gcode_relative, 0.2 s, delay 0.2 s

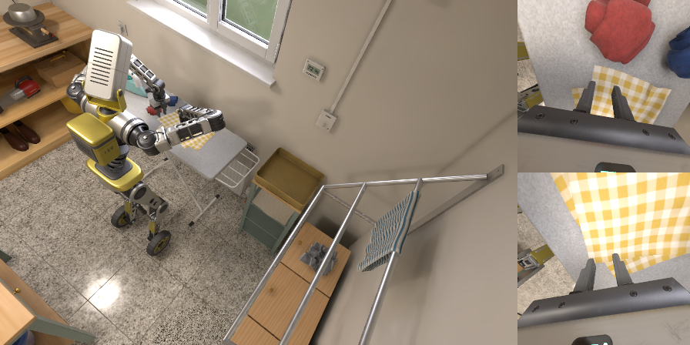R 361 -137 934, 0 0 -100, 99 -16 0, 31. L 403 105 932, 0 0 -100, 99 -16 0, 31. Base. Camera -449 -926 2195, 56 20 -80, 55 -82 18

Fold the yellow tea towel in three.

T1 G91 G1 X-5.6 Y2.2 Z-13.3 A-0.1 B-0.9 C-1.3 S31.4
T2 G91 G1 X-2.7 Y1.8 Z-11.8 A-0.1 B-0.9 C-1.3 S30.7
